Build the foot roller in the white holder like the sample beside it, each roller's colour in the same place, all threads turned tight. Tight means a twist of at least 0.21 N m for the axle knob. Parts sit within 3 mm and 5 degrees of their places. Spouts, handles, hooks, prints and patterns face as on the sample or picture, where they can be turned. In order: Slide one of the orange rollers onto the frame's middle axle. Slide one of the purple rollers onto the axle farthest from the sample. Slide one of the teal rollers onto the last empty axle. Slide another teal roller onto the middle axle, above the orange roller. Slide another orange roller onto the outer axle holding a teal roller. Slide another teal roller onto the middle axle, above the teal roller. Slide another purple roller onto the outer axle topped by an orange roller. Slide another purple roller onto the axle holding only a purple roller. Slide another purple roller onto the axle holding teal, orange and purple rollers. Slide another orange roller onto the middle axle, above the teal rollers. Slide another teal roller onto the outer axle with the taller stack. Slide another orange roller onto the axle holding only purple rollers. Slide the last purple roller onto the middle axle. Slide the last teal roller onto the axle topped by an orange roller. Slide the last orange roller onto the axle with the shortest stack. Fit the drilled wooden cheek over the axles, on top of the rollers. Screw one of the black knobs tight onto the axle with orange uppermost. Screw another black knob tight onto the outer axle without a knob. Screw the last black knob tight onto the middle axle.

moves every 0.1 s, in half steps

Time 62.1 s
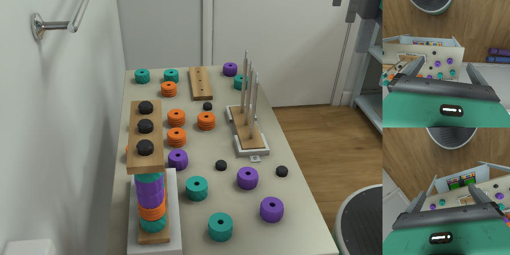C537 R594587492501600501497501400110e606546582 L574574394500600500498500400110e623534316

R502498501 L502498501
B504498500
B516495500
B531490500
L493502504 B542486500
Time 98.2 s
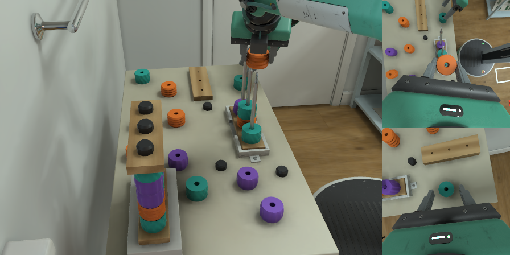C537 R537639515448585496491499600063e583553598 L533593440509585552599500483046e583536336

hold
hold
hold
R501498498
hold
hold
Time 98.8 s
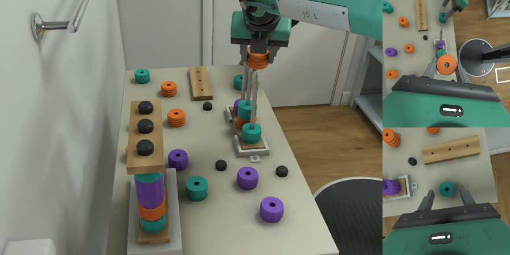C537 R537639514447585496491499600063e583552598 L533593440509585552599500483046e583536336

hold
R500508500 L504508499
R498520500 L506520501
R494536499 L506530501
R489544498 L504532499
R491542498e482522486 L502534500
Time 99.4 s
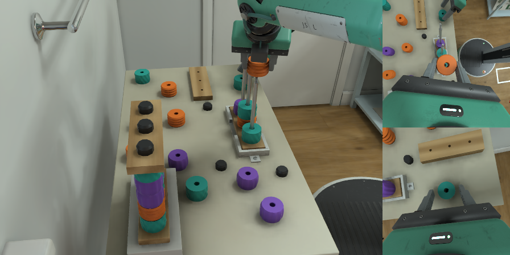C537 R535646514448585496491499600063e581557597 L534598440509585552599500483046e582538336

R496528499e486512487 L502534500
R500514498e492510494 L502526501
R502508500 L502518500
hold
L502500500
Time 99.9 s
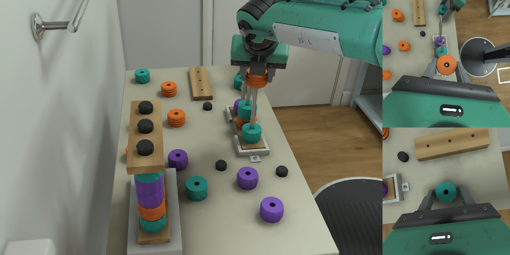C537 R535650514447585496491499600063e579560596 L534605440509585552599500483046e581540336

hold
R502498500500500500460
R500500500500500500460
R500500500500500500460
R502500501500500500490
R502500501500500500490
R502500501500500500490
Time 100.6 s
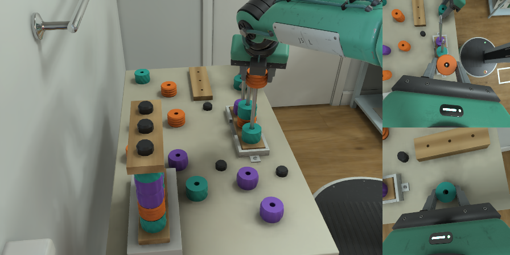C537 R534650514447585496491499600046e579560596 L534605440509585552599500483046e581540336

hold
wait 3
R502486500 L502516501
R503470497 L502536501
R505450486e501468494 L502568500e485524506
R511436477e497458486 L502592500e480534509
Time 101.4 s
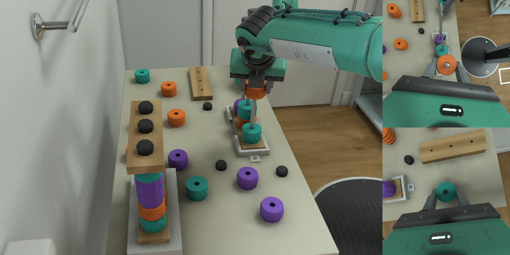C537 R535644512447585496491499600046e580557596 L534615440509585552598500483046e579543336

R512424466e493452479 L504606499e476544510
R515420461e492452477 L502604500e474546511
R519418458e491450471 L502580500
R518418456e492448467 L502554500
R518420454 L502524500
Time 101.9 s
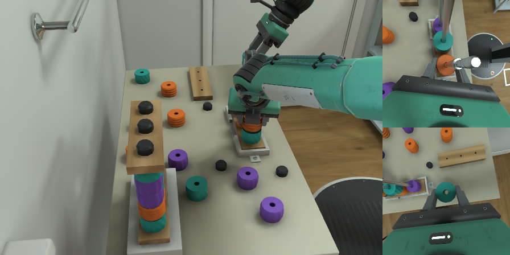C537 R539623502447585496491499600046e578543590 L534636440509585552598500483046e574552338

R517420451 L502508500500500500518
R514422447 L502500500
R511428444e488448449 L501500498
R505434437 L499498488
R497438431 L497498470
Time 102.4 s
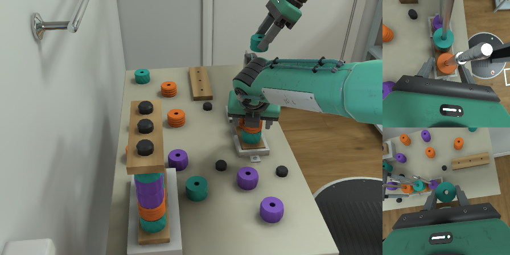C537 R540604487447585496491499600046e576530578 L534637438509585552598500483064e575553338

R490446424 L492500442
R485454421 L488500418
R480464420e475480424 L485502405e546514454
R476470419e477484421 L484504401e545512458
R473478424e478492425 L484504403
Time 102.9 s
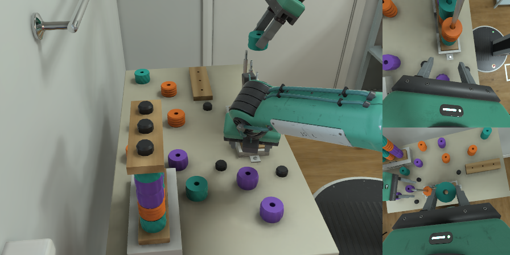C537 R535594466447585497491499600046e570524559 L530637416509585552598500483064e585557327

R474486434 L486504411498500500500
R477492450 L490502433
R484494467 L494502458
R492496485 L500500484
L501498496
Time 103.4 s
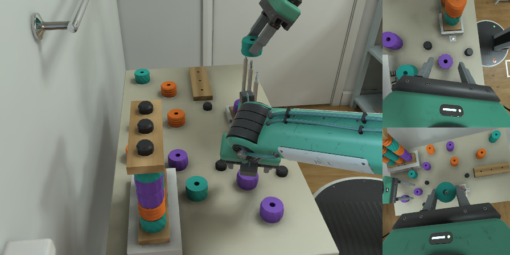C537 R530593456447585496491499600046e566524548 L528639403509585552598500483064e592560321

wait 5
R503498503
hold
hold
hold
R501510498 L503506505
R503520495 L504518507
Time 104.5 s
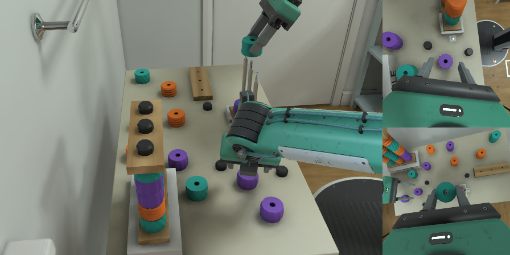C537 R530594456447585496491499600046e566524547 L528639403509585552598500483064e592560321

R503528497 L503534512
R502530500 L501544512
R500534502 L503540512
R502536501 L502528510e486506510
R502526501 L503514505
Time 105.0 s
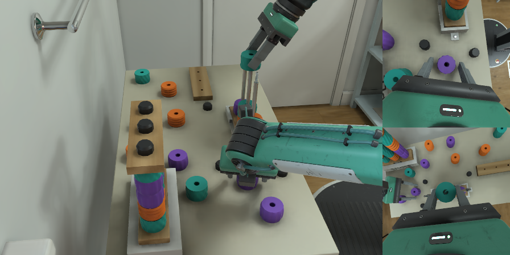C537 R530603455447585496491499600046e563529545 L528649405510585552598500483064e589563323

R502516501 L502506501
L502502500
hold
L500500502
L500498502500500500460
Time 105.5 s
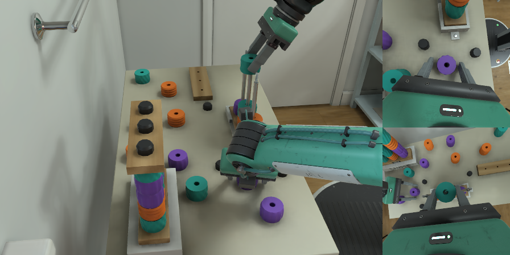C537 R530604455446584496491499600046e563529545 L528650405509585552598500483064e588563324

L502498501500500500460
L502498501500500500460
L502500501500500500490
L500500502500500500490
L500500502500500500490
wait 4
R505500503
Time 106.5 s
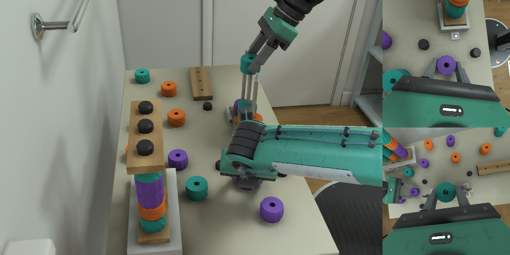C537 R530604455446584496491499600046e563529545 L528650405509585552598500483046e588563324

R505496503
R502498501
R502504501
hold
hold
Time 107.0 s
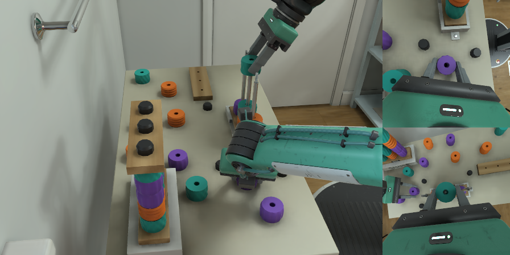C537 R530605456447585496491499600046e563530545 L528650405510585552598500483046e588563324

R502498501
hold
R502500501
R502510501e499502494
R502524501
R502548501
R500570502
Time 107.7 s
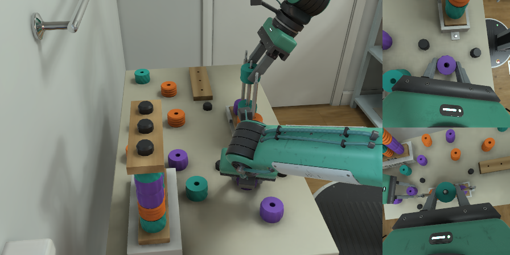C537 R530612455447585496491499600046e561532544 L528650405509585552598500483046e588563324

R500582502
R502578501e482544484
R503560503e487532482
R502538501
R502518501
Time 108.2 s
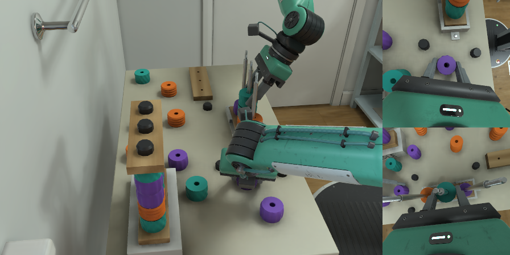C537 R530628456447585496491499600046e557541541 L528650405509585552598500483046e588563324

R502506501500500500518
hold
R500500502
hold
R502496501
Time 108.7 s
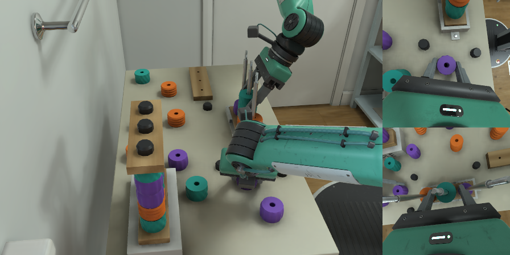C537 R530629456447585497491498600064e557542540 L528650405509585552598500483046e588563324

R502482501
R502462501 L502498501
R500430502 L502488501
R502404501e521448518 L502474501
R503388503e527438518 L504452507
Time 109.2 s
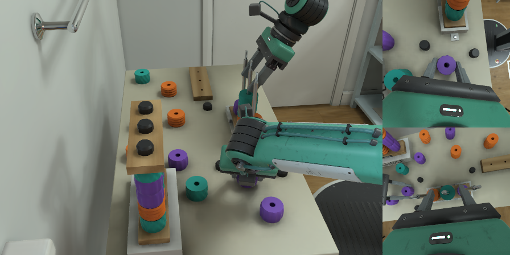C537 R530613455447585496491499600064e560535543 L528647405509585552598500483046e589563323

R499388502e527444516 L505438513
R472408505 L505428519
R444436508 L504422524
R416484510 L505418528
R406526511 L505418528e501464506
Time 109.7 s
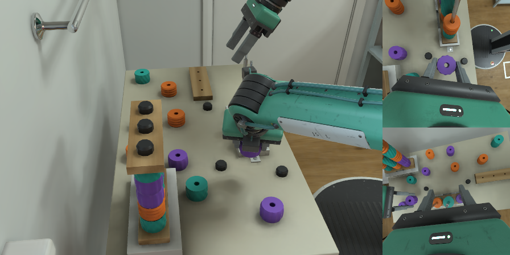C537 R517598457447585497491499600064e564528547 L529628411509585552599500483046e591556323

R404554511 L505418528500500500500
R408562510e476552485 L508418531
R410566512e477552481 L509420535
R412568509 L509422537
R412570509 L509428543
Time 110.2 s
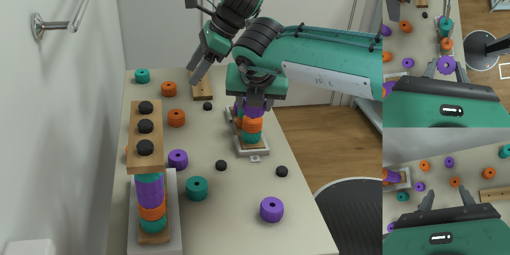C537 R493614459447585497491498600064e558541543 L530607419509585552599500483046e591547325

R412570511 L509430551
R412570511 L510440559e479464530
R414570509 L511448563e476464535
R414570509 L514460565e474470535
R419566507 L512470559e473478533
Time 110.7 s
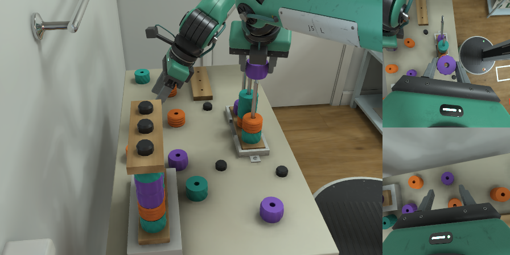C537 R470632462447585497491498600064e553558535 L533594434509585552598500483046e586538332

R440550507 L509482547
R462532505 L507490535
R482514502 L507496521
hold
L502498501
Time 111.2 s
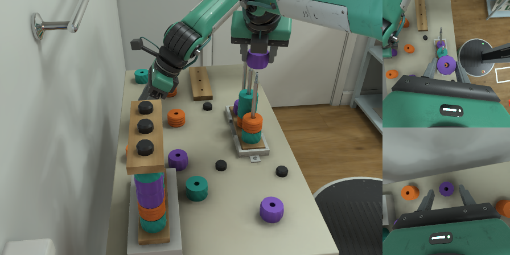C537 R462638463447585497491498600064e552566530 L533593440509585552599500483046e583535336

hold
R502500501 L502500501
R500508502 L504508501
R498518500 L506518501
R494534499 L504528501
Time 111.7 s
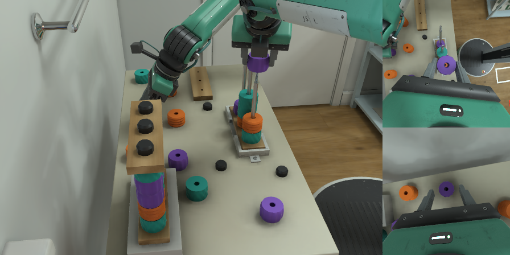C537 R462640463447585497491498600064e552567529 L534595440509585552599500483046e582536336

R490544500 L502532501
R492540502 L502534501
R494526501 L502534501
R500514500 L502526501e493506506
R502508500 L502516501
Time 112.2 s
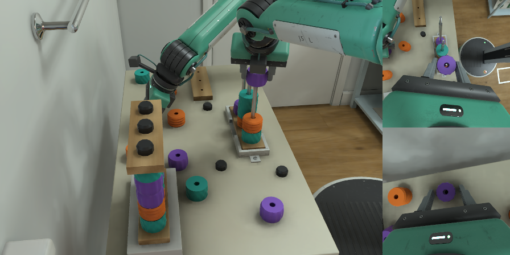C537 R459650462447585497491498600064e552574526 L534604440509585552598500483046e581540336

hold
L502502501
hold
R502498501500500500460
R503498503500500500460
R503498503500500500460
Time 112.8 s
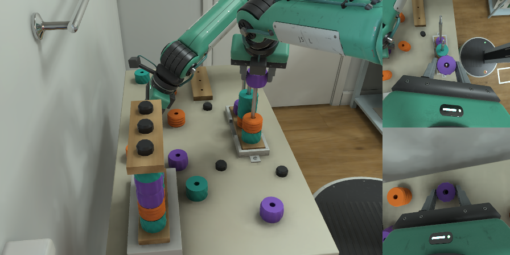C537 R459650462447585497491498600049e552574525 L534604440509585552599500483046e581539336

R503498503500500500490
R502498501500500500490
R502498501500500500490
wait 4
R502486501 L502510501
R504476501 L502526501
R511464503500496500500 L502550501
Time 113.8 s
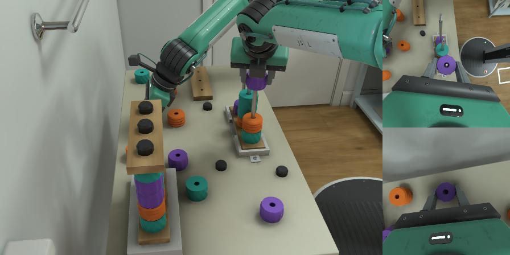C537 R459648462447585497491498600045e552573526 L534607440509585552598500483046e580541336

R521458503500490500500 L502568501
R532450505500482500500 L502580501
R541446506500478500500e504458550 L502578501e480530509
R549442508500476500500e508454558 L502560501
R555438507500474500500e510458559 L502536501
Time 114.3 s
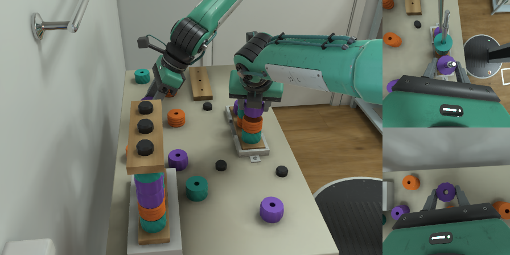C537 R468636463448585489476498597045e553562538 L534626440509585552598500483046e576548337

R562438508500472500500e513460561 L502518501
R562436508498470500500 L502506501500500500518
R562438508498470499500
R562440508500472498500 L502500500
R564440507500472500500 L499498488
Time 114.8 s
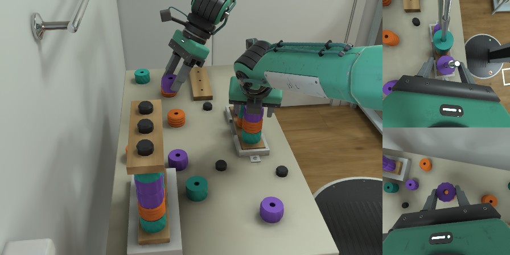C537 R483620465453585476452498588045e557552554 L534628440509585552598500483064e576549338

R566442509500472500500 L497500470
R566444509500470498500 L498502441
R566444509500470498500 L500508416
R568446508500472500500e522478540 L502512401e555520445
R570448508500472500500e524476537 L506514398
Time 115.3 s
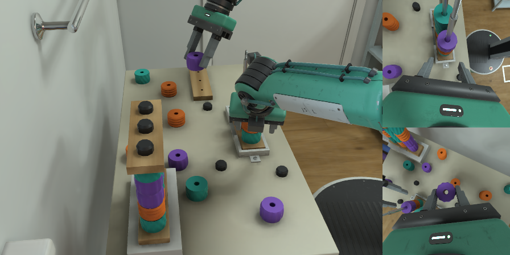C537 R500607466461585465432499573045e563546567 L533630423509585552599500483064e586553327

R572452509500472500500e524482537 L510516397
R575456511500472498500 L512518396498500500500
R575462511500472498500 L512518396
R572468509500472500500 L510518399
R568476510500476500500 L511518403e551520471
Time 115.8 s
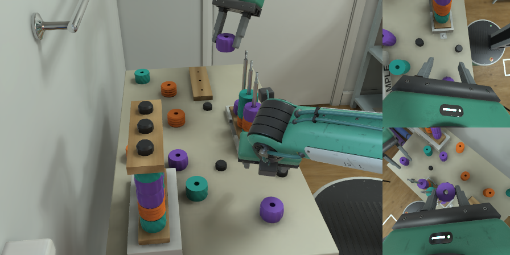C537 R519596468471585456416499554045e570542577 L536635396509585552599500483064e603560315

R560482508500480500500 L513518408e546514476
R547490507500484498500 L510512432e533516484
R532494506500488500500 L506508455e522524488
R517498504 L503502481e507514496
R507498502 L503500495
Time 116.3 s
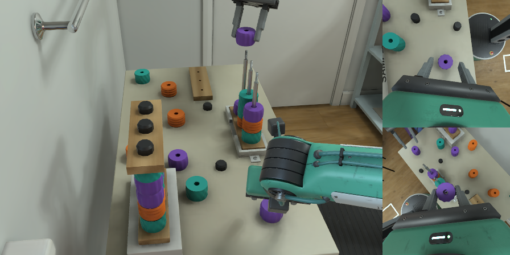C537 R529594469477585453409499542045e573542582 L538639380509585552598500483064e612564310

hold
hold
hold
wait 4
R506508501 L501506506
R508520500 L502518508
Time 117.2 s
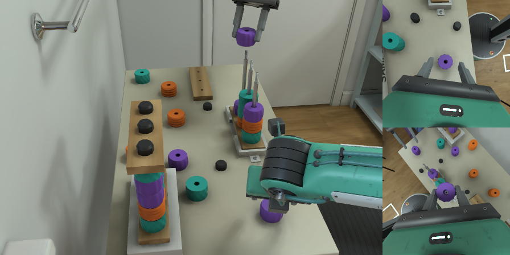C537 R529594469477585453409499543045e573543582 L538639380509585552598500483064e612564310

R506528501 L502534510
R504530501 L503544512
R502534501 L503538512
R503536503 L504526509
R503528503 L503514505
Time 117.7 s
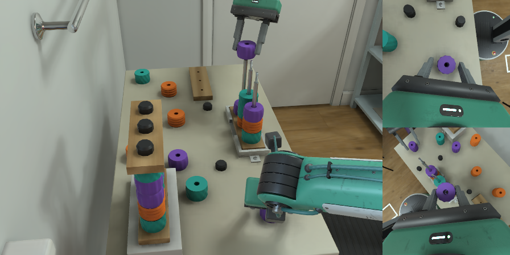C537 R530603469477585453409499542045e571547582 L538648382510585552598500483064e608567312

R502516501 L503508503
L500502502
hold
hold
L502498501500500500460
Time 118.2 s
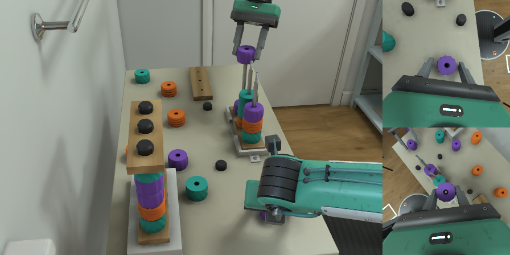C537 R530606469477585453409499542045e571548582 L538650383509585552598500483064e608567312

L502498501500500500460
L502498501500500500460
L502498501500500500490
L502498501500500500490
L502498501500500500490
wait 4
R502516501 L502486501
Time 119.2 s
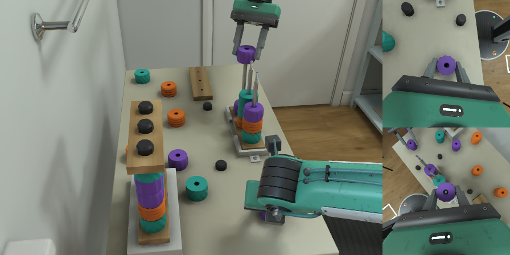C537 R530606469477585453409499542045e571548582 L538650383510585552598500483047e608567312

R502538501e492516494 L501472504
R502570501e488530493 L500454516
R503592503500500500500e486542493 L499442529
R503606503e483556490 L500434541
R502602501e485552491 L497428548
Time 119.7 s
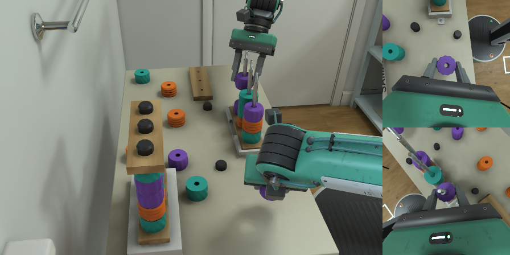C537 R530624469477585453409499542045e568556581 L538639387509585552598500483047e608564312

R502580501 L499428554
R502554501 L499430556
R502526501 L498428558e471470517
R503510503500500500518 L498430560e470464520
L498432560
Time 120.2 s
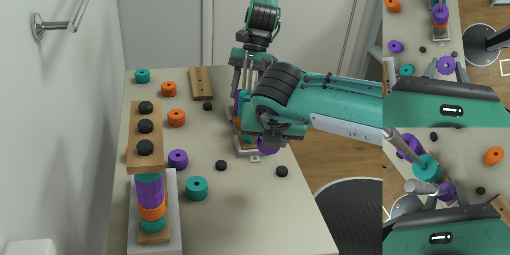C537 R530638469477585453409499542056e567563580 L536619403509585552598500483047e602557315

R501498506 L496434561
R505486513 L497434563
R513474528 L497436565
R515460546502500500500 L498438568
R507452560503500497500 L497442571e460460539
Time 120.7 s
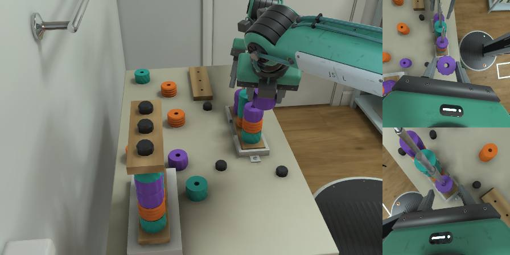C537 R532632476478586454409499542063e570561585 L535603420509585552598500483047e594549322

R478458561511500495500 L497448573
R444472559518500491500 L495454573
R416492552524500488500 L496462569
R402510547526500488500e468492452 L497472563
R398520546528500487500e460496440 L498482550
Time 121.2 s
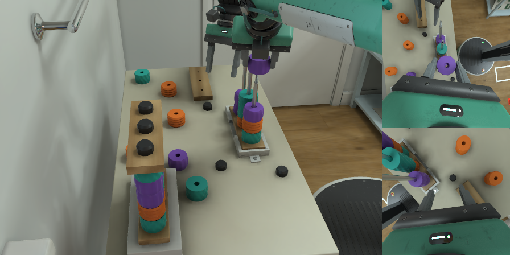C537 R517628489485593468409500542063e571556584 L534594436509585552598500483047e584540333

R396522546528500489500 L498490535
R398526548528500489500 L500496518
R398528548526500489500
R400528545526500489500
R407526541525500492500
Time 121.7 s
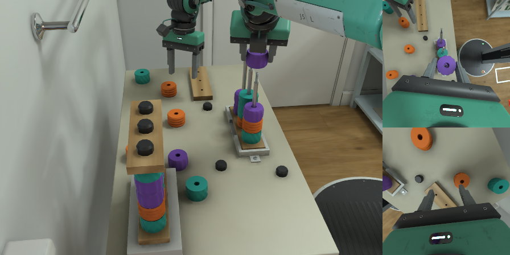C537 R487635502497600493409501542063e560559566 L533593441509585552598500483047e581539336

R430520532521500493500
R454514522514500497500
R478506512508500500500
hold
hold
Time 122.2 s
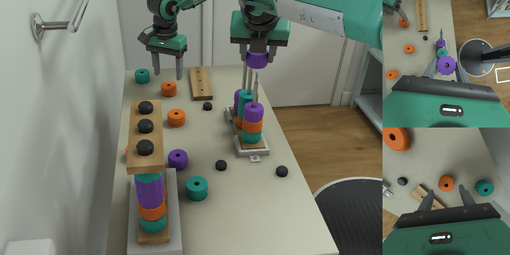C537 R479638506500600501409499542063e556563553 L533593441509585552598500483047e581539336

hold
R500518502 L504508501
R500538502 L506520499
R502550501 L506528499
R502544501 L504530501
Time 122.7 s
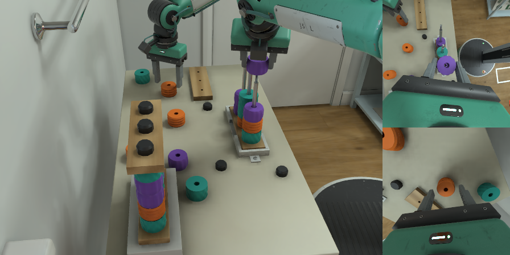C537 R478644506500600502409499542063e555567553 L534596440509585552599500483047e581541335

R502532501 L505534503e493508504
R502514501500502502460 L502534501
R502504501500500502460 L502526501
R502500501498500500460 L502516500
R502500501498500500490
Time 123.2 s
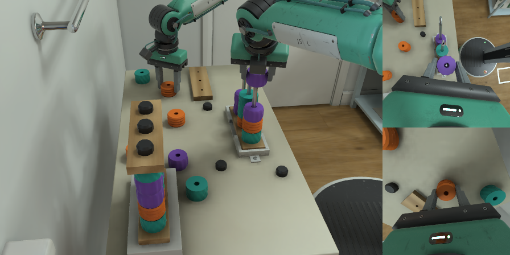C537 R478649506499600501409499542046e555569552 L534604440509585552598500483047e580543335

R502500501500500500490
R502500501500500500490
L502498501
hold
hold
R502486500 L500512502
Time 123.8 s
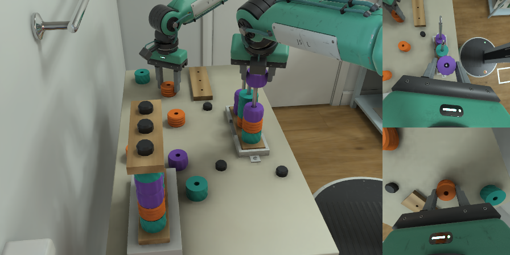C537 R478649506499600501409499542046e555569552 L534604440509585552598500483046e580543335

R505472497 L500528502
R510454483 L502552501
R519444469e497468488 L502566501
R527438452e498462484 L502560501
R534440444e500460482 L502540501
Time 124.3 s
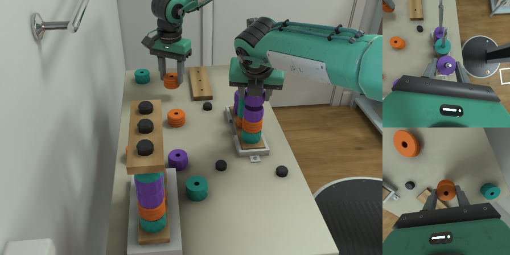C537 R482637498499600501409499542046e556562552 L534618440509585552598500483046e578548336

R537442440e499464478 L502520501
R539442439e498468476 L502508501499500502518
R543444440
R545444442 L501498498
R551444446 L501498485498502500500
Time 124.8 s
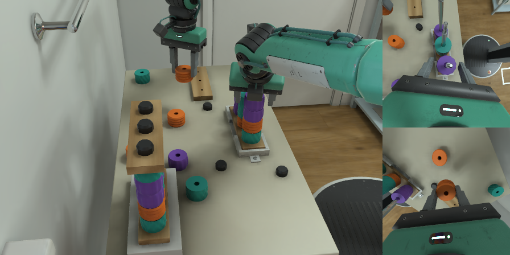C537 R492623483499600501409499542046e556552548 L534620440509585551598501482064e577549336

R556444449 L496498468496506501500
R561444456 L485500448488516503500e503498497
R564444460 L476504434483526504500e497494505
R565444463 L463508433479532505500
R566444465 L455512435477534508500
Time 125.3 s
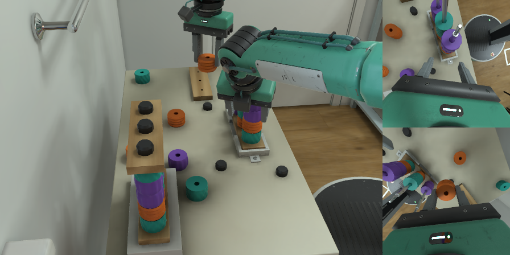C537 R506610472499600501409499542046e558542547 L529621427514591540594500466064e579549335

R567446469 L448516439476534510500
R569448473 L445518443478532512500
R566450476 L445524445479532513500
R559454479 L446528447479532513500e476500529
R546466485 L448532447479532515500e478502526
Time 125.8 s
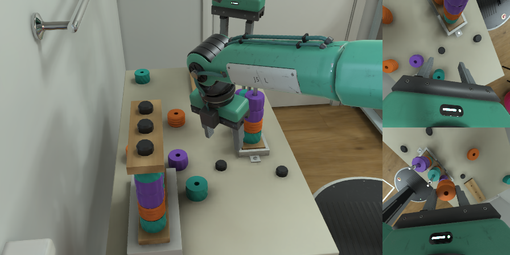C537 R524596464499600501409499542046e562533547 L513628410513598516578499438064e573549340

R533476490 L446532447481532517500e481508521
R519488495 L448536447483532516500e483514516
L449534451484532518500e487512514
L460526464487526515500
L473518476492516510500
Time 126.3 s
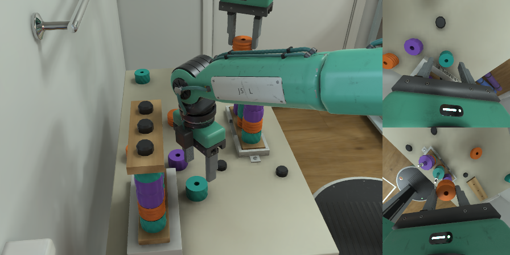C537 R527594462499600501409499542046e563530547 L501637398502600501559500420064e570551344

R503498503500500500500 L489508488495508505500
hold
hold
R500498502
R502498500 L502498501
